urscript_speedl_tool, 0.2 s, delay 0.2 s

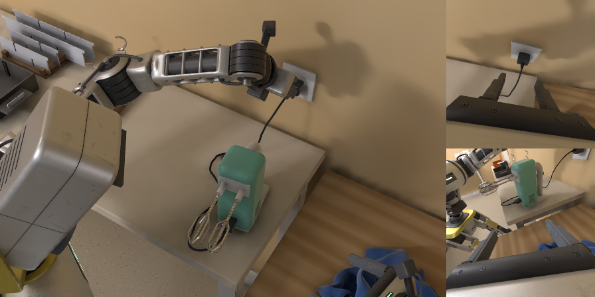R 208 848 462, -65 40 65, 71 0 71, 101. L 122 749 858, 35 76 55, 85 0 -53, 61. Camera 972, 1 74 67, 100 -1 0

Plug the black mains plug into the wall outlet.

speedl(in_tool([0.000, 0.000, 0.000, 0.00, 0.00, 0.00]), a=5) # right
rq_move(21) # right
speedl(in_tool([-0.011, 0.000, -0.019, 0.00, 0.00, 0.00]), a=5) # left
rq_move(114) # left
